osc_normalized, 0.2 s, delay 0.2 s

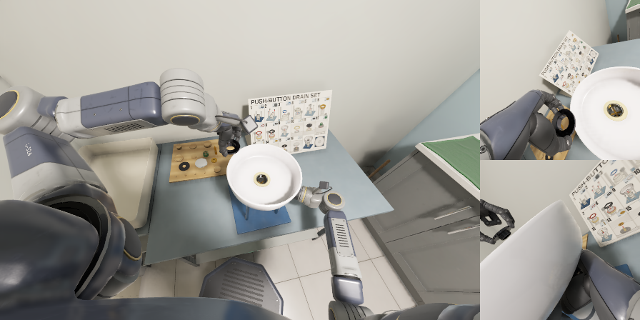R 404 5 138, -42 90 -14, 91 42 0, 27, tips 15 18 125, 15 76 126, 6 44 74, -10 40 66, -21 39 59. L 419 121 319, 0 0 -100, -98 18 0, 50, tips 15 -15 124, 24 -79 126, 6 -80 125, -10 -43 56, -22 -42 51. Base. Head 13 52. Camera 106 18 664, 60 14 -79, 23 -97 0

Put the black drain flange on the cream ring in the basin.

[0.000, 0.000, 0.000, 0.000, 0.000, 0.000, 0.43, 0.000, 0.000, 0.000, 0.000, 0.000, 0.000, 0.000, 0.000, 0.000, 0.000, 0.000, 0.000, 0.000, 0.000, 0.000, -0.034, -0.234, -0.150, 0.002, -0.003, -0.124, 0.28, 0.000, 0.000, 0.000, 0.000, 0.000, 0.000, 0.000, 0.000, 0.000, 0.000, 0.000, 0.000, 0.000, 0.000, 0.000, 0.000, 0.000, 0.000, 0.000, 0.000]
